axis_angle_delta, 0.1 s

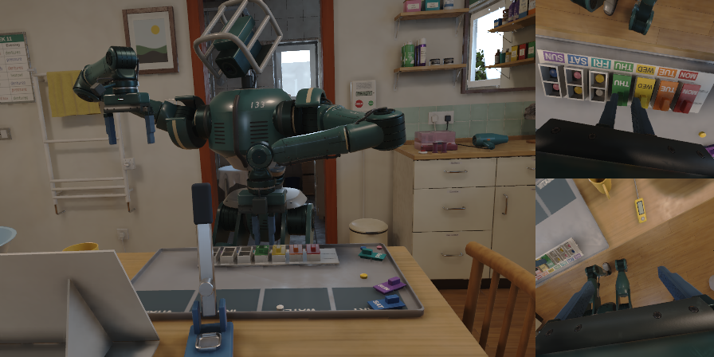R 352 -224 1111, 0 0 -100, 0 -100 0, 110. L 385 148 862, 0 0 -100, -14 99 0, 24. Base. Camera 1239 435 1191, -94 -30 -19, -29 95 -5

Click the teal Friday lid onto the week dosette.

right position: 0.0 0.0 0.0
left position: -1.0 3.7 2.0; rotation: 0.00 0.00 -1.00 16.5
base: 0.0 0.0 0.0
